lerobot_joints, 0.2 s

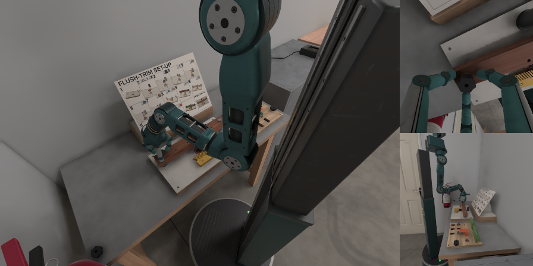R joints 11 -12 118 12 -67 161, 369 -36 89, 0 0 -100, -99 -11 0, 49, tips 0 -32 152, 28 16 152, -30 17 152. Torso joints 828. Base. Camera 17 343 709, 27 -63 -72, -94 -35 -5
{"j1.pos": 11.4, "j2.pos": -12.4, "j3.pos": 117.6, "j4.pos": 12.3, "j5.pos": -67.1, "j6.pos": 161.4, "grip.pos": 33, "thumb_x.pos": 0.0, "thumb_y.pos": -32.1, "thumb_z.pos": 152.2, "index_x.pos": 27.8, "index_y.pos": 16.1, "index_z.pos": 152.5, "middle_x.pos": -29.7, "middle_y.pos": 17.1, "middle_z.pos": 152.0, "t1.pos": 828.3, "forward.pos": 0.0, "left.pos": 0.0, "turn_left.pos": 0.0}

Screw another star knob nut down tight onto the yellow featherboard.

{"j1.pos": 11.2, "j2.pos": -12.0, "j3.pos": 120.6, "j4.pos": 11.9, "j5.pos": -70.3, "j6.pos": 162.4, "grip.pos": 32, "thumb_x.pos": 0.0, "thumb_y.pos": -30.6, "thumb_z.pos": 152.2, "index_x.pos": 26.5, "index_y.pos": 15.4, "index_z.pos": 152.6, "middle_x.pos": -27.9, "middle_y.pos": 16.4, "middle_z.pos": 151.8, "t1.pos": 828.4, "forward.pos": 0.1, "left.pos": 0.0, "turn_left.pos": 0.0}
